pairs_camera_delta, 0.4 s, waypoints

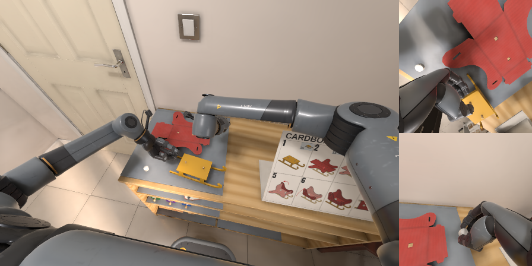R 69 -11 690, -6 42 90, 74 -59 33, 13, tips 16 32 124, 25 62 124, 6 61 124, -14 43 56. L -104 85 649, 93 36 6, 26 -57 -78, 24, tips 17 -26 123, 25 -68 125, 6 -67 124, -13 -40 65. Base. Head 10 50. Camera 649, 0 -64 -77

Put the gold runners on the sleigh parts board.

R: position x=-24 y=+1 z=+57 rotation rx=-0.5 ry=-1.5 rz=-1.2 grip=-13 thumb thumb_x=+2 thumb_y=+16 thumb_z=-5 index index_x=-1 index_y=-7 index_z=-2 middle middle_x=+0 middle_y=-8 middle_z=-4 ring ring_x=+0 ring_y=+0 ring_z=+0 | L: position x=-58 y=-60 z=+8 rotation rx=+0.1 ry=-4.3 rz=-7.1 grip=-1 thumb thumb_x=+0 thumb_y=+0 thumb_z=+0 index index_x=+0 index_y=+0 index_z=+0 middle middle_x=+0 middle_y=+0 middle_z=+0 ring ring_x=+0 ring_y=+0 ring_z=+1 | base forward=+0 left=+0 turn_left=+0.0 | head pan=+0.0 tilt=-0.1
